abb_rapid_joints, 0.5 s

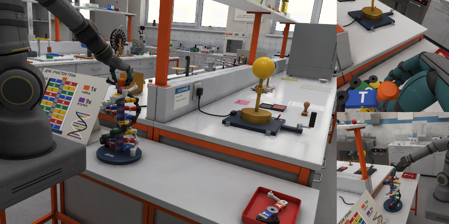R joints 40 -11 51 128 -35 32 118, 469 35 298, 43 29 -86, 40 -91 -11, 24, tips 8 21 103, 19 56 106, 3 58 106. Torso joints 573. Base. Camera -341 -646 487, 83 49 -27, 52 -85 7
MoveAbsJ [39.9,-11.4,51.3,128.3,-35.1,31.6,117.5], vmax, fine, tool0;
g_MoveTo 23.6;
Set_thumb [7.6,20.7,103.4];
Set_index [19.3,55.6,105.8];
Set_middle [3.3,58.1,105.7];
Set_torso [573.1];
Set_base [0.0,0.0,0.0];

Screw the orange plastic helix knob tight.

MoveAbsJ [40.0,-11.4,51.5,128.0,-35.0,32.5,117.7], vmax, fine, tool0;
g_MoveTo 31.4;
Set_thumb [8.1,15.9,103.6];
Set_index [19.9,60.2,106.3];
Set_middle [3.3,61.6,106.0];
